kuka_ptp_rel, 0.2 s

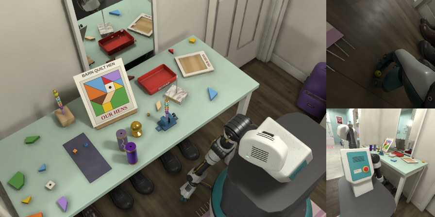R joints 17 16 43 99 -10 -93, 248 -333 19, -12 -7 -99, 99 5 -12, 29, tips 15 25 124, 23 68 125, 7 69 126, -10 40 66, -21 39 60. Torso joints 6. Base. Camera 894 263 2019, -38 -49 -78, -78 63 -2

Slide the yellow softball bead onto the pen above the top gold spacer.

GRIP(20.2)
SET_thumb({thumb_x 0.0, thumb_y 2.2, thumb_z 0.0})
SET_index({index_x 0.0, index_y -2.1, index_z 0.0})
SET_middle({middle_x 0.0, middle_y -3.0, middle_z -0.5})
